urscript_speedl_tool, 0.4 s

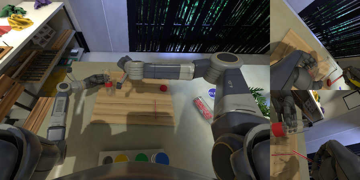R -49 474 452, 18 87 46, -74 -19 65, 0, tips 17 37 107, 19 54 109, 7 45 63, -10 42 56, -22 42 51. L -180 522 421, 100 1 5, 5 -50 -87, 41, tips 15 -18 124, 22 -74 125, 4 -74 126, -12 -74 122, -27 -69 109. Base. Head 0 57. Camera 669, 0 84 54, 100 0 0

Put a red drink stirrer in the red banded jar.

speedl(in_tool([-0.040, 0.163, -0.097, -0.49, -0.48, -0.99]), a=5) # right
rq_move(255) # right
set_thumb([0.000, 0.000, 0.000]) # right
set_index([0.000, 0.000, 0.000]) # right
set_middle([0.000, 0.000, 0.000]) # right
set_ring([0.000, 0.000, 0.000]) # right
set_little([0.000, 0.000, 0.000]) # right
speedl(in_tool([0.000, 0.000, 0.000, 0.00, 0.00, 0.00]), a=5) # left
rq_move(186) # left
set_thumb([0.000, 0.000, 0.000]) # left
set_index([0.000, 0.000, 0.000]) # left
set_middle([0.000, 0.000, 0.000]) # left
set_ring([0.000, 0.000, 0.000]) # left
set_little([0.000, 0.000, 0.000]) # left
set_base([0.000, 0.000, 0.000])
set_head([0.00, 0.00])
